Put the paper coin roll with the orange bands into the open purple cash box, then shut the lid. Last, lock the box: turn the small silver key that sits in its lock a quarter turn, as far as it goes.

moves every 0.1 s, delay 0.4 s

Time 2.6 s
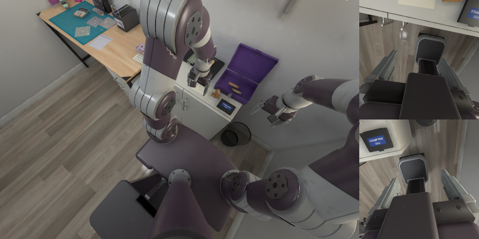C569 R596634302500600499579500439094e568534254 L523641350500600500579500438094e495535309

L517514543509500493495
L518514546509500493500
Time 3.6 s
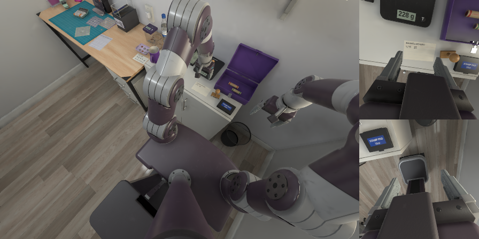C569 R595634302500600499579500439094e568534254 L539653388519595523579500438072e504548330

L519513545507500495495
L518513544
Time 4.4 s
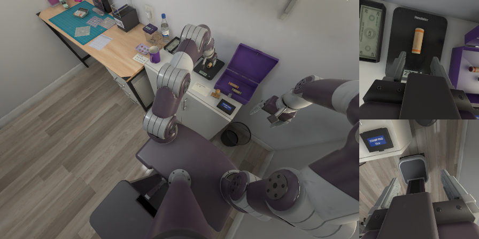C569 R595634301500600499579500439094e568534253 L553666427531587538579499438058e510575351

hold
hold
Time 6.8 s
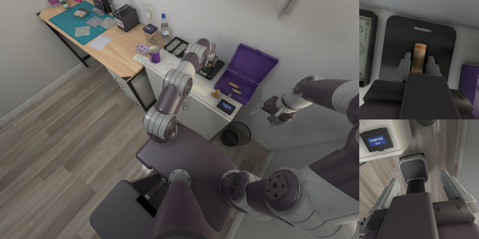C569 R595634301500600499579500439094e568534253 L559679436530587540579501438037e514595358

L500499499500500500495
hold
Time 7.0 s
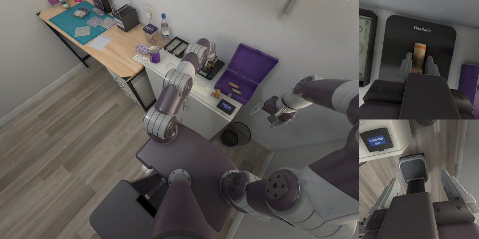C569 R595634301500600499579500439094e568534253 L559679435530587540579501438032e514595358

L499499499500500500495
hold
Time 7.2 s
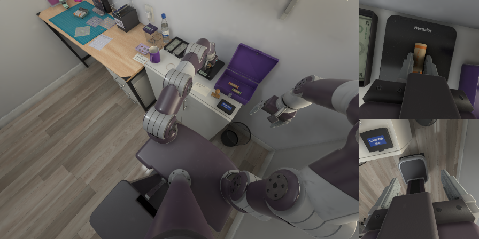C569 R595634301500600499579500439094e568534253 L559679436530587540579501438027e514595358

hold
hold
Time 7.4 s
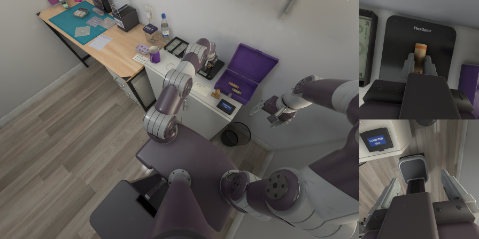C569 R595634301500600499579500439094e568534253 L559678436530587540579501438024e514595358

hold
L499485498
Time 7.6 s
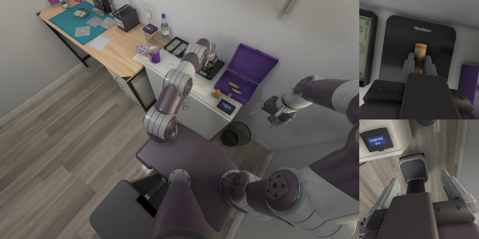C569 R595634301500600499579500439094e568534253 L559678436530587540579501438024e514595358

L499471495
L502461487
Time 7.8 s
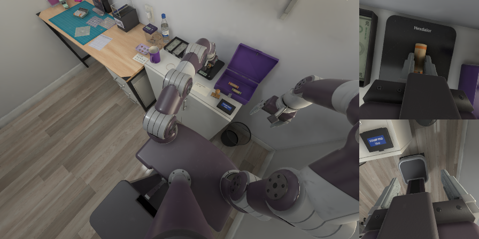C569 R595634301500600499579500439094e568534253 L559678436531587539579500438024e514595358

L505462477
L512473467500499500500
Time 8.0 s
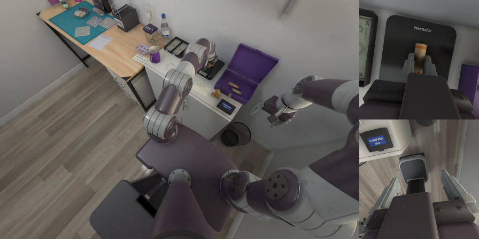C569 R595634301500600499579500439094e568534253 L559678436531587539579500438024e514595358

L517487458500498500500
L520497455500498500500
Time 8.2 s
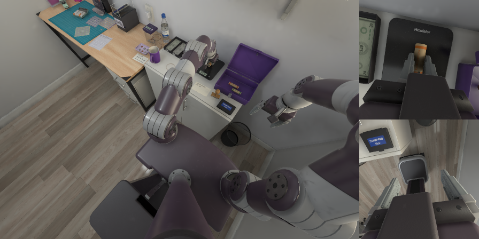C569 R595634301500600499579500439094e568534253 L559673435530587539579501438024e514590356

L521500454
L521501454500499500500
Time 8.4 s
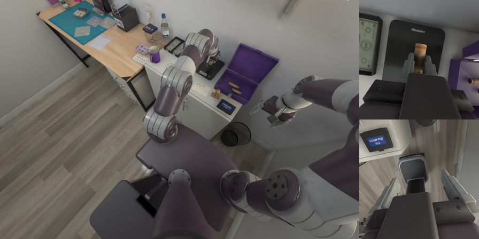C569 R595634301500600499579500439094e568534253 L560665430530587540579501438024e514581353

L520502454500498500500
L519502456
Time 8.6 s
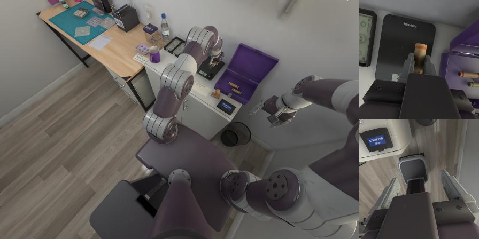C569 R595634301500600499579500439094e568534253 L564663422530586540580501440024e516574348

L517502460499499499500
L513501470
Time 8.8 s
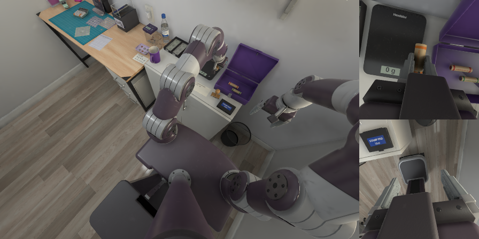C569 R595634301500600499579500439094e568534253 L568663412529586541581501441024e519570343

L508500481500499500500
L503500491
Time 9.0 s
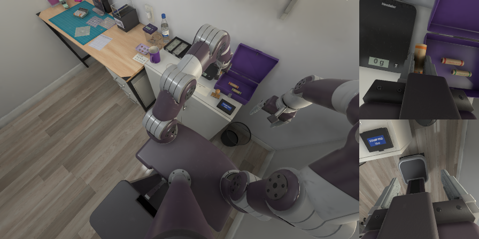C569 R595634301500600499579500439094e568534253 L573664402528586541581501442024e522568338

L500499497
hold
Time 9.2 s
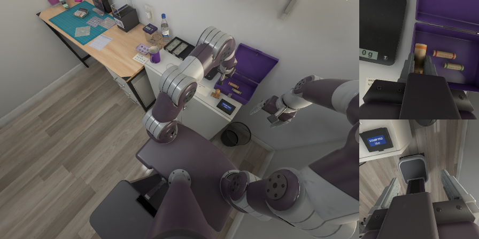C569 R595634301500600499579500439094e568534254 L577664394529586541582500443024e525567333

hold
hold
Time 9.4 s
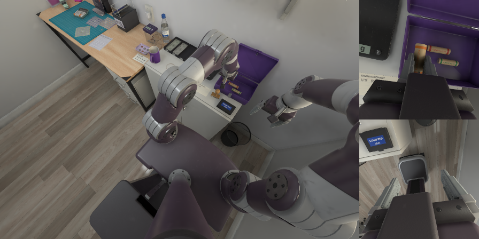C569 R595634301500600499579500439094e568534254 L579665389528587541582500443024e525567331

hold
L500512497
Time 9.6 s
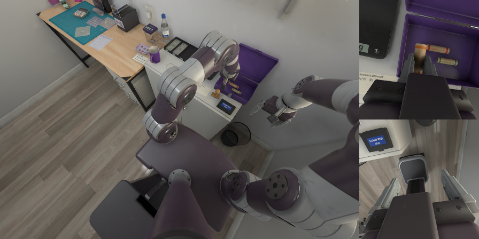C569 R595634301500600499579500439094e568534254 L579665389528587541582500443024e526567330

L500526495
L500530496
L499526498
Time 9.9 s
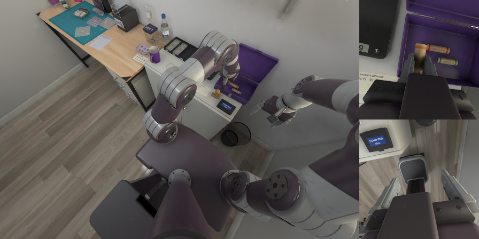C569 R595634301500600499579500439094e568534254 L579665389528587541582500443024e526567330

L499520498500499499500
L499513499
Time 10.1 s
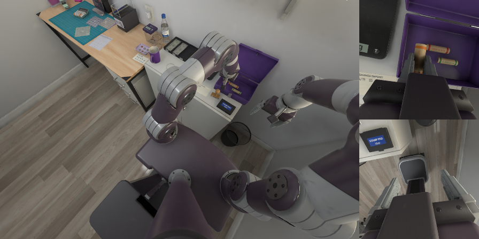C569 R595634301500600499579500439094e568534254 L579667388528587541582500443024e526569331

L499506499500500500500
L499501499
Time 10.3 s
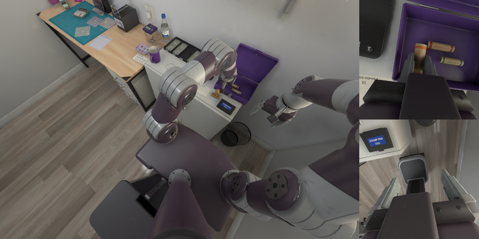C569 R595634301500600499579500439094e568534254 L579674388528587541582501443024e527575331

hold
hold
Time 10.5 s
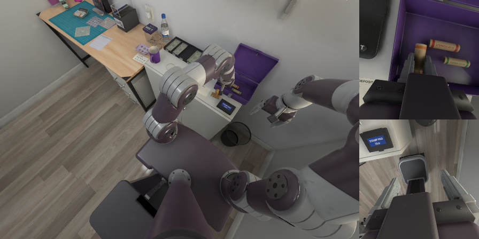C569 R595634301500600499579500439094e568534253 L579679387528587541583500444024e527579331

L499499499500500500512
hold
